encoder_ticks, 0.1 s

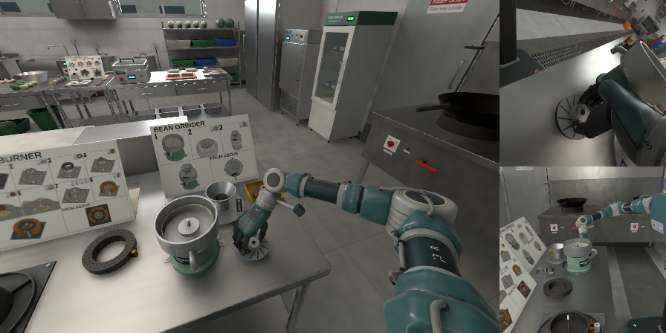R joints 62 65 -75 93 115 -71 -81, 462 -237 28, -1 0 -100, -16 99 0, 43, tips 15 19 124, 21 76 125, 4 79 125, -12 77 122, -28 81 110. Torso joints 658. Base. Camera 131 -47 596, 72 -39 -57, -47 -88 0
2752,2783,1194,3107,3351,1240,1130,43,15,19,124,21,76,125,4,79,125,-12,77,122,-28,81,110,658,0,0,2048

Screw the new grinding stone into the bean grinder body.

2750,2782,1194,3104,3351,1241,1127,33,15,17,124,21,64,125,4,68,125,-12,67,122,-28,71,110,657,0,0,2048
